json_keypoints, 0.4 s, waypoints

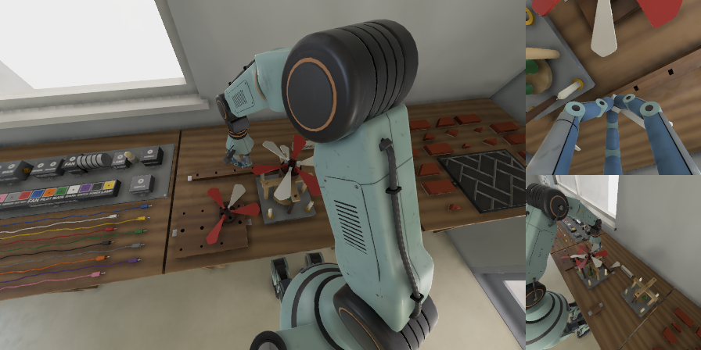R 439 220 105, -8 0 -100, 85 52 -7, 3, tips 0 -8 145, 10 4 147, -9 3 146. Base. Camera 42 201 671, 50 -7 -86, -15 -99 0
{"arm": {"points": [448.9, 220.1, 224.3, 429.2, 214.5, 105.6, 448.6, 226.2, 104.0], "thumb": [0.0, -7.8, 144.8], "index": [9.6, 3.9, 146.5], "middle": [-9.2, 3.4, 146.4]}, "base": [0.0, 0.0, 0.000]}

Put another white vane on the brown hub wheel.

{"arm": {"points": [362.8, 260.8, 248.5, 353.8, 253.4, 128.7, 362.5, 271.4, 128.6], "thumb": [0.0, -3.8, 142.8], "index": [-3.3, 0.6, 140.3], "middle": [4.8, 1.3, 139.4]}}
